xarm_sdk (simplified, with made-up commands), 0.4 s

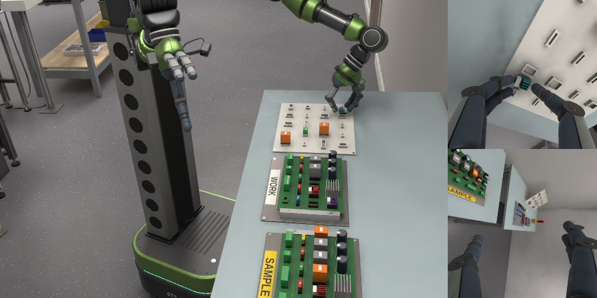R 460 -582 373, 67 -62 -41, 30 -28 91, 126, tips 0 -75 146, 12 74 147, -12 74 147. L 550 116 27, -10 8 -99, -71 -70 1, 28, tips 0 23 145, 12 -22 146, -12 -22 147. Base. Camera 952 -1237 787, -45 71 -54, 87 49 -8
right.set_servo_cartesian([460.2, -582.2, 373.4, 114.2, -0.1, 46.9])
right.set_gripper_position(850)
right.move_thumb(0.0, -74.9, 145.6)
right.move_index(11.5, 73.7, 146.7)
right.move_middle(-11.5, 73.7, 146.7)
left.set_servo_cartesian([549.9, 116.2, 26.9, 179.2, 7.4, -45.5])
left.set_gripper_position(192)
left.move_thumb(0.0, 23.4, 145.3)
left.move_index(11.5, -22.0, 146.4)
left.move_middle(-11.5, -22.3, 146.9)
base.move(0.0, 0.0, 0.0)

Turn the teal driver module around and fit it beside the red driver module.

right.set_servo_cartesian([459.8, -582.1, 373.6, 114.2, -0.2, 46.9])
right.move_index(11.5, 73.6, 146.8)
right.move_middle(-11.5, 73.6, 146.8)
left.set_servo_cartesian([550.5, 116.0, 25.4, 179.2, 7.3, -45.5])
left.set_gripper_position(137)
left.move_thumb(0.0, 19.4, 145.3)
left.move_index(11.5, -17.5, 146.4)
left.move_middle(-11.5, -16.8, 146.9)
